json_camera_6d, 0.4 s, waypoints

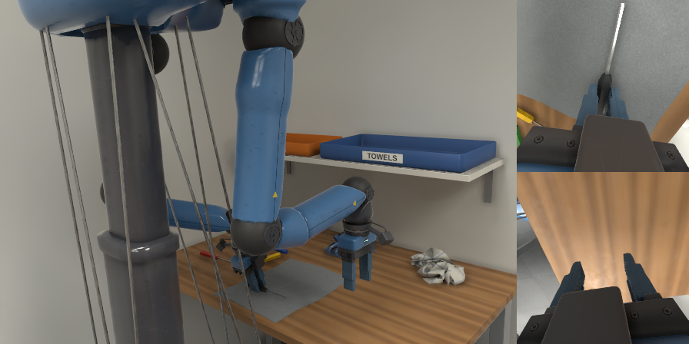R 243 264 1120, 5 98 21, 70 -18 69, 59. L -2 331 1342, 27 87 41, -65 48 -59, 18. Camera 623, -5 -98 -20
{"right": {"position": [0.243, 0.264, 1.120], "rotation": [-0.711, -0.109, 0.694, 0.701, -0.184, 0.689], "gripper": 0.059}, "left": {"position": [-0.002, 0.331, 1.342], "rotation": [0.714, 0.109, -0.692, -0.648, 0.477, -0.593], "gripper": 0.018}}

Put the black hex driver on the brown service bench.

{"right": {"position": [0.243, 0.264, 1.120], "rotation": [-0.712, -0.109, 0.694, 0.700, -0.185, 0.690], "gripper": 0.059}, "left": {"position": [-0.001, 0.333, 1.342], "rotation": [0.714, 0.108, -0.692, -0.647, 0.478, -0.593], "gripper": 0.033}}
